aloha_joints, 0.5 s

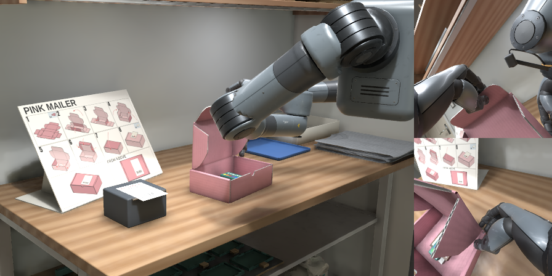R joints 13 56 -31 107 70 -53 46, 517 -188 874, -30 60 -74, 94 3 -35, 31, tips 17 23 124, 26 71 124, 6 70 124, -15 71 121. L joints 52 16 -89 100 -39 -95 94, 503 -127 1045, 81 2 -59, -58 11 -80, 0, tips 17 -37 122, 24 -50 124, 6 -51 124, -13 -53 121. Torso joints 717. Base. Camera -159 1202 1292, 48 -85 -23, -87 -49 1
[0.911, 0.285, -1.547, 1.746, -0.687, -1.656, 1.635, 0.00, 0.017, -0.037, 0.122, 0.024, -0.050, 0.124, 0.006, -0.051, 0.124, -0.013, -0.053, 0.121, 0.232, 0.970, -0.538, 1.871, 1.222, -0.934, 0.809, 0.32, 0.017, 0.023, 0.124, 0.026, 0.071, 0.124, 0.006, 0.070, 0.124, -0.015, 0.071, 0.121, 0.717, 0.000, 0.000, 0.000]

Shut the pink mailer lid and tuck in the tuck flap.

[0.926, 0.243, -1.588, 1.523, -0.727, -1.569, 1.793, 0.00, 0.021, -0.064, 0.110, 0.023, -0.034, 0.115, 0.006, -0.042, 0.119, -0.013, -0.050, 0.120, 0.227, 0.959, -0.550, 1.858, 1.207, -0.920, 0.803, 0.19, 0.012, 0.029, 0.122, 0.025, 0.071, 0.124, 0.006, 0.069, 0.124, -0.014, 0.071, 0.121, 0.716, 0.000, 0.000, 0.000]
